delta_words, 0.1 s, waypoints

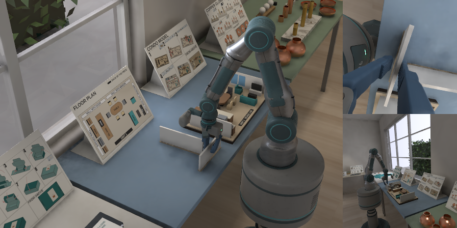R 150 1392 1678, 0 100 0, -85 1 53, 18. Base. Camera 1463, 0 58 81, 100 1 0

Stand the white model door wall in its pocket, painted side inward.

R down 1 away 1 ccw 1 close 18 B500500500
